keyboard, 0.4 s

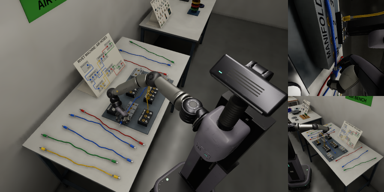R -102 1083 700, -20 83 -52, 93 0 -36, 9, tips 15 24 90, 15 54 92, 5 37 57, -8 35 50. Base. Camera 1118, 3 76 65, 100 -4 0

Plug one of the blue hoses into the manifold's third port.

> d1 r2 w1 x1 middle 0 -1 4 ring 0 -1 5
